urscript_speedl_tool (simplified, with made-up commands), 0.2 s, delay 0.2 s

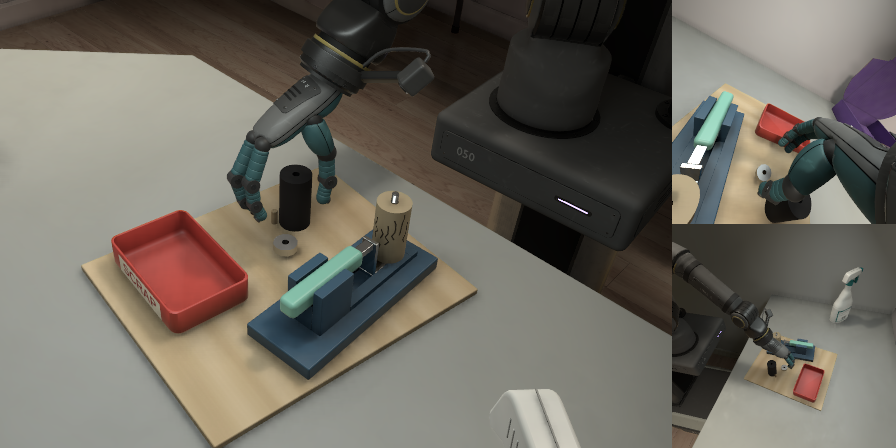R -17 426 533, 9 98 -18, -93 2 -36, 51, tips 13 7 104, 20 71 105, 6 72 105. Camera 1259, 4 65 76, 100 -6 0

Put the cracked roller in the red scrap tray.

speedl(in_tool([0.042, -0.123, -0.043, 0.08, 0.69, -0.13]), a=5)
rq_move(91)
set_thumb([0.000, 0.000, 0.000])
set_index([0.000, 0.000, 0.000])
set_middle([0.000, 0.000, 0.000])
